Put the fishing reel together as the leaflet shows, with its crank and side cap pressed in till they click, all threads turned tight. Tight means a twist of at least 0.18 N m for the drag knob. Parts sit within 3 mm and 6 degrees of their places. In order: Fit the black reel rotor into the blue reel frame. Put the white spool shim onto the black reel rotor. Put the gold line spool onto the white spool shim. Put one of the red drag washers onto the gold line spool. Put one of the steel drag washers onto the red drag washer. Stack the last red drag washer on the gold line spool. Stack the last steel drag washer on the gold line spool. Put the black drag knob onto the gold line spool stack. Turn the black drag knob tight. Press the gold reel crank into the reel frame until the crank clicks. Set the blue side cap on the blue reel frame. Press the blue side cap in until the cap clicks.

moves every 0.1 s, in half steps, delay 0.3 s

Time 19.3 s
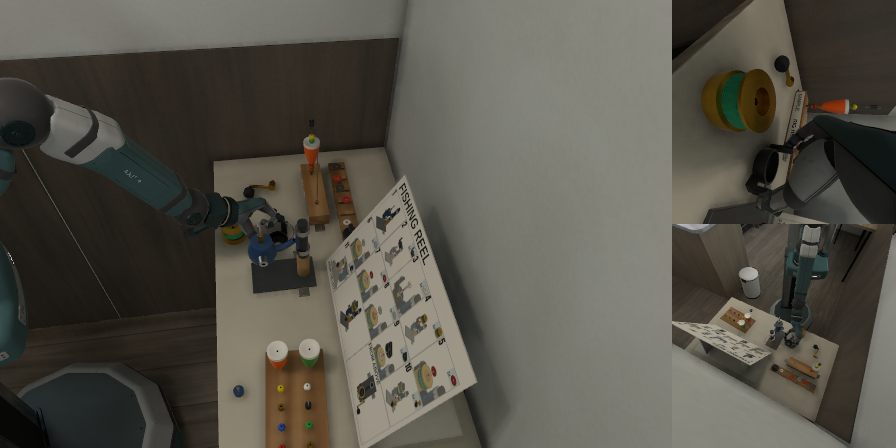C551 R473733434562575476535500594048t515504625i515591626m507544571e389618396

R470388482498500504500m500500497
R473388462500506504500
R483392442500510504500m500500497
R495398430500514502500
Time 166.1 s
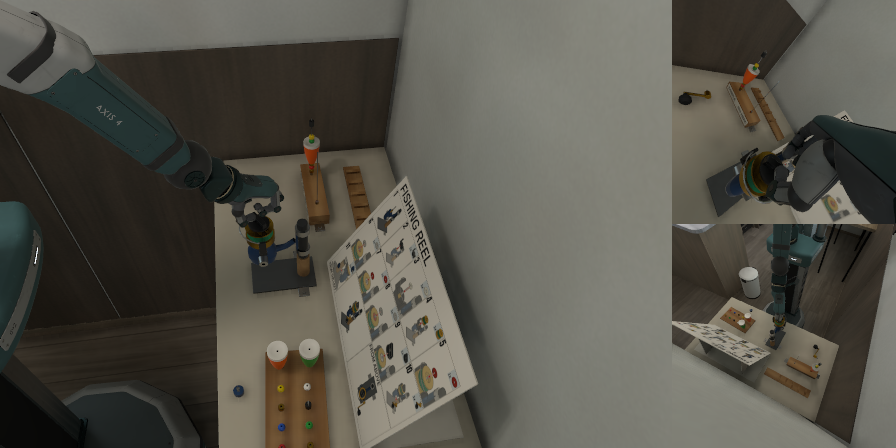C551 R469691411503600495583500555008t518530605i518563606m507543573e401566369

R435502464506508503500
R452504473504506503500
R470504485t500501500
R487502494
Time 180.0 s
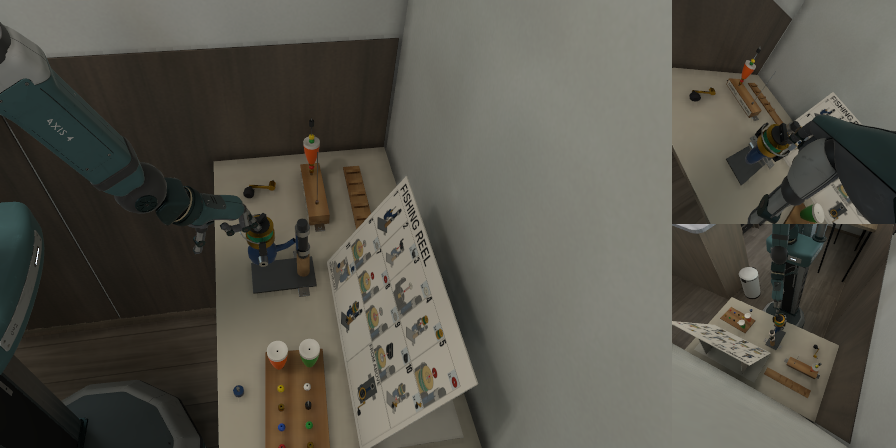C551 R455692400501600502589498545072t515488623i515606624m507544574e394561364

R488500512t500503501i506486505
R496498509495494503500t500511501i502485503
R502494511t500511501i501487502
R503490507496494501500t500513500i501486501
R499474504496496501500t499511500i501489500
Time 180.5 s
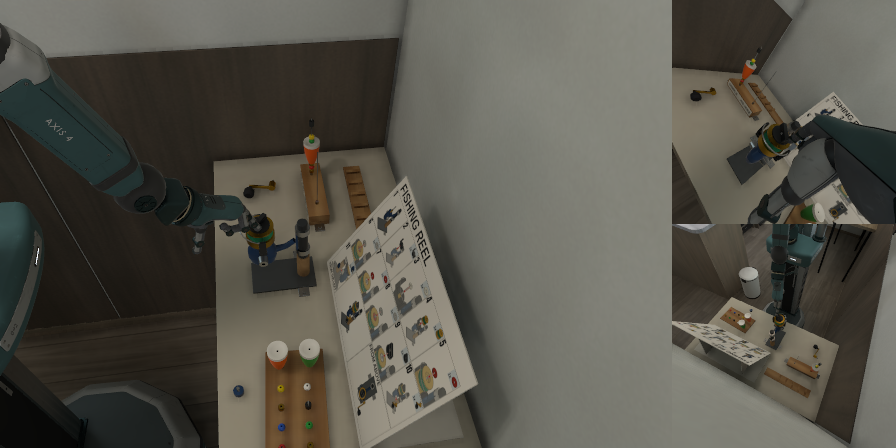C551 R455692400501600502589499545072t515488623i515606623m507544574e394561364

R496458501498498502500t499505500i501487500
R485444495497500506500t500505500i501494500
R478440488494500511500i500499500
R480448488494500511500t501511500i501492501m500500499
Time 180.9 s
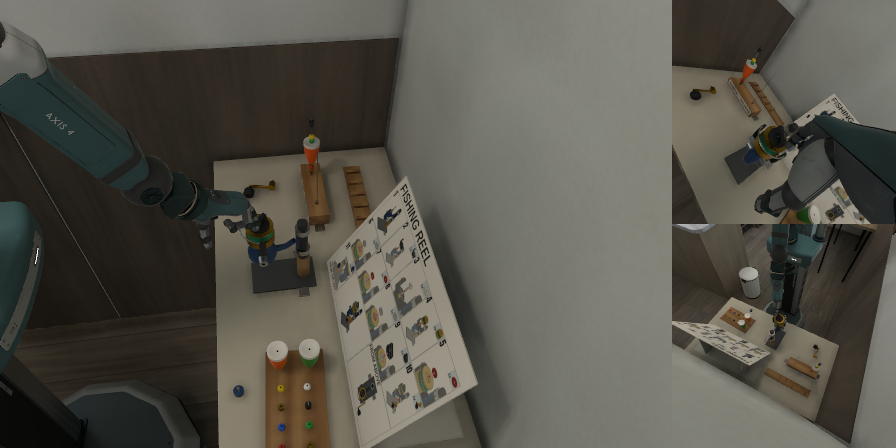C551 R456689400499600499588501547049t515504624i514592625m507544574e393560363

R485464491497500508500t500502500i500498500m500499500
R492482497t500508500i500489500m500500499
Rt500496500i500502500m500500501
Ri500503500
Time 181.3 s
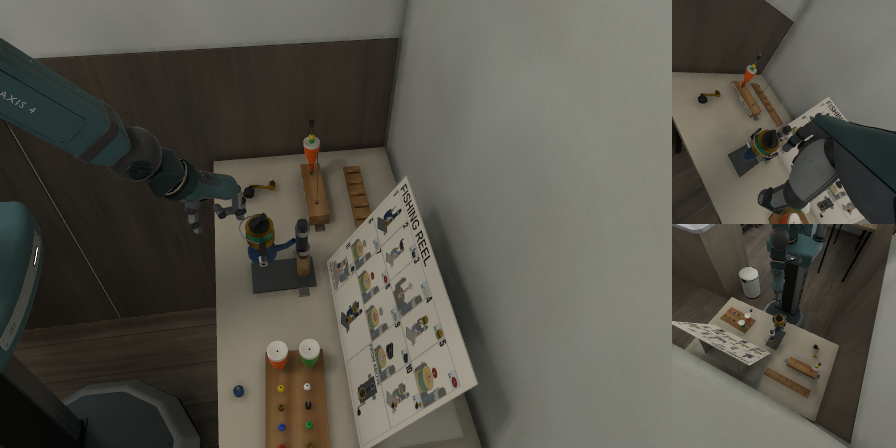C551 R452677398493600496588508547040t515510624i515586625m507544574e381555357

Rt500495500
R500502502t500506500i500493500
R501508516501502504500t500506500i500494500
R504516533502504511500t501525496i502477496m500500497
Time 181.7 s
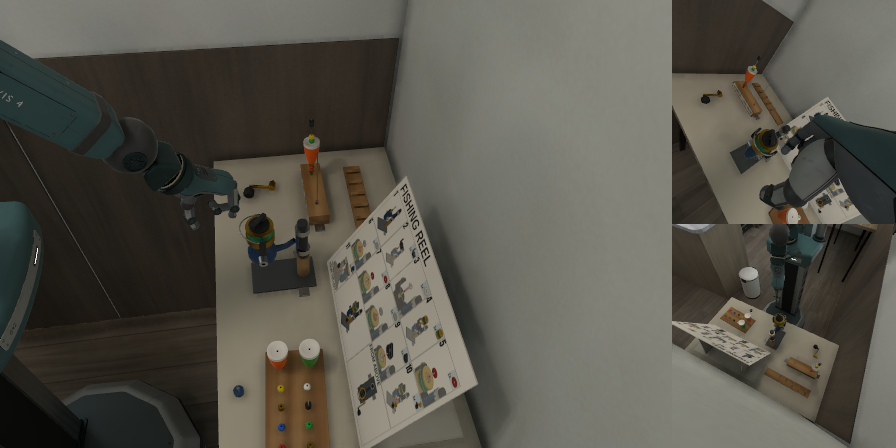C551 R451674397492600495588509547037t515511625i515582626m507544574e379555355

R506528558501506516500t500504500i500494500m499500500
R508538583502510521500t499502500
R509546599502514525500t501511498i501489498m500499500
R507550607501516527500t500499500i500502500m500500501
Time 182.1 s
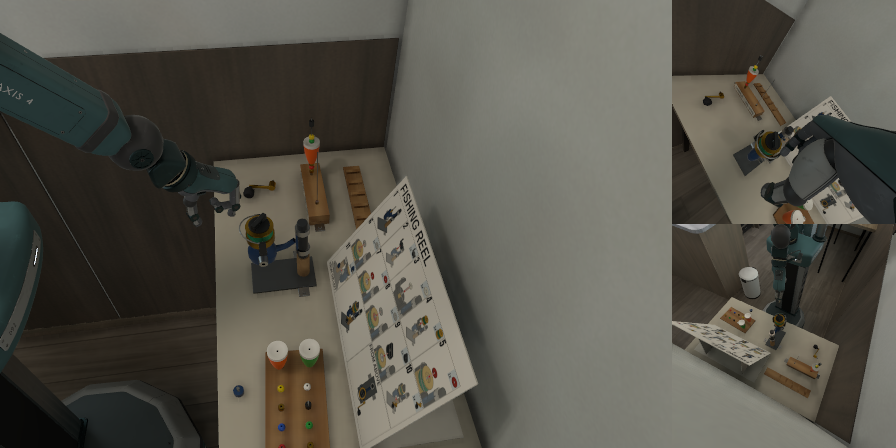C551 R451676401488599496588512546024t516519624i516573625m507544574e382556358

R507554609500518524500i499504500
R507554607498520524500
R507554607494522523500
R507556607494522521500
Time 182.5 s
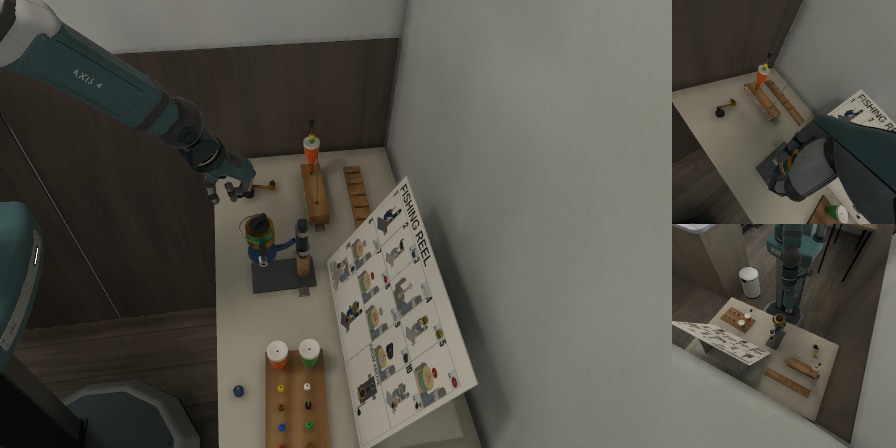C551 R453686421470595499588529537009t516529623i516564624m506543574e395564371

R508560605493524519500
R506562603491524519500
R507568599489524516500
R506574590490522512500
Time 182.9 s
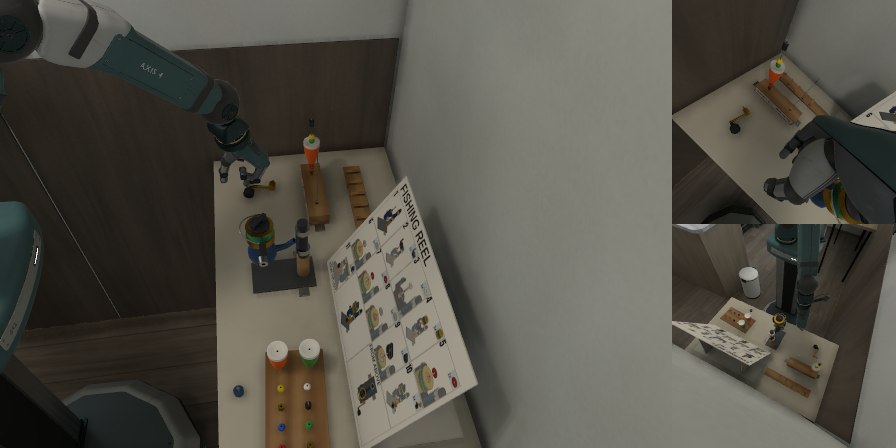C551 R454698444453588501586546522021t515522624i515572625m506544575e407579389

R505578572492518509500
R503578549495514505500
R502562525498506502500
R503544507500502500500
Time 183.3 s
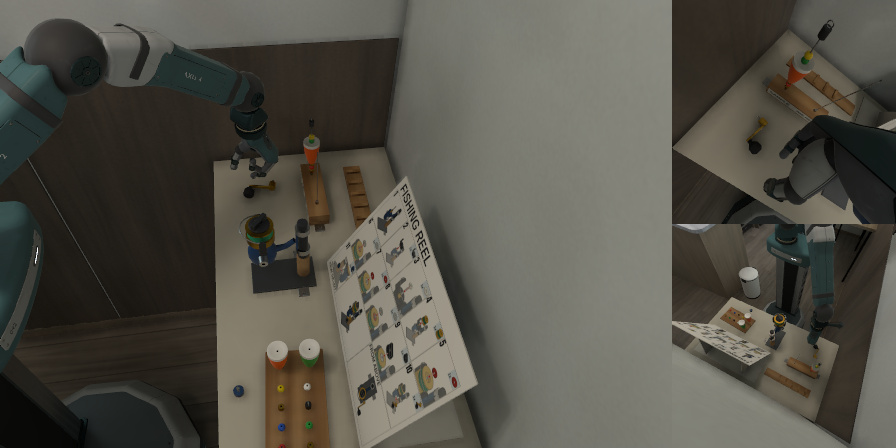C551 R455710464443582502582557504021t515522624i515572625m506544575e413604405

R502522500
hold
hold
hold
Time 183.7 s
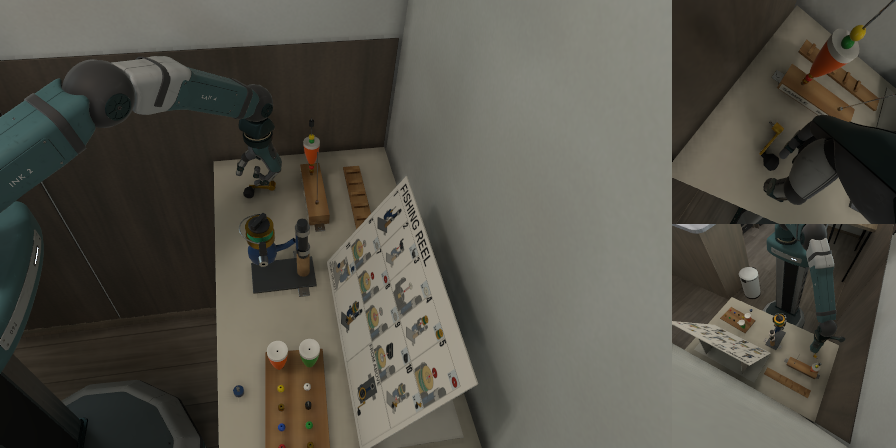C551 R455727473440580503580560495021t515522624i515572625m506544575e415621411

hold
R504516499
R506532499
R502538500
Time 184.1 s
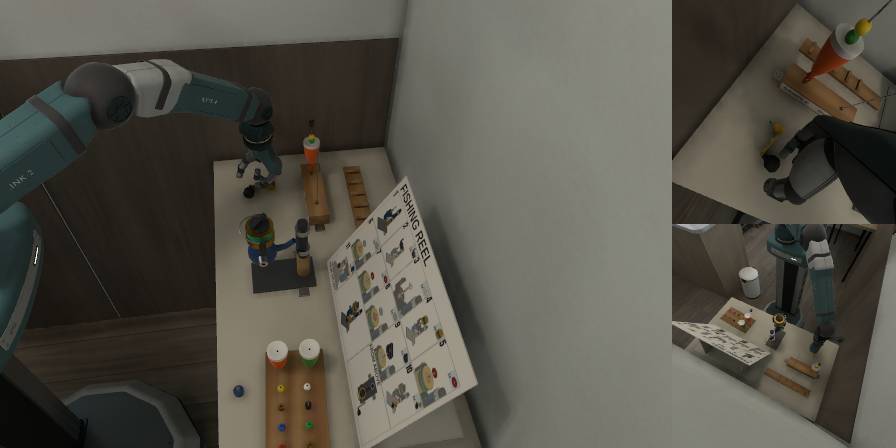C551 R455727473440580504580560495021t515522624i515572625m506544575e415621411

R496534501
R496520501
hold
hold
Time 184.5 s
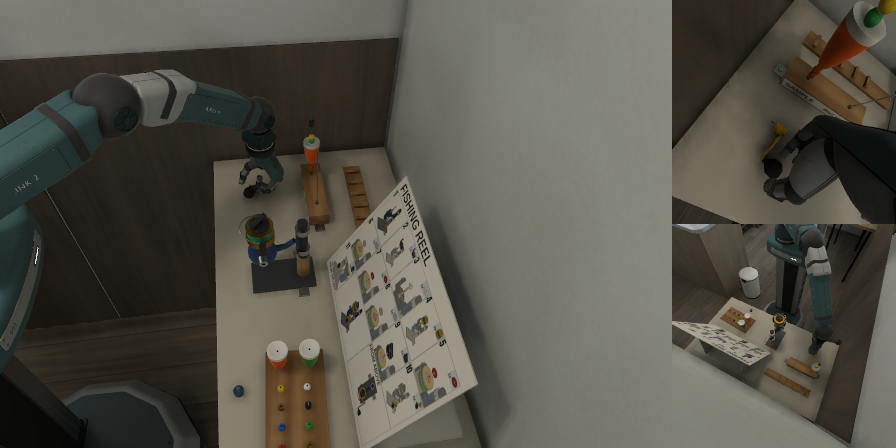C551 R456734473440580504580560495021t515522624i515572625m506544575e416626411

hold
R498502498t500505500i500496500
R498504498
R500504500i500496500
Rt500503500i500496500
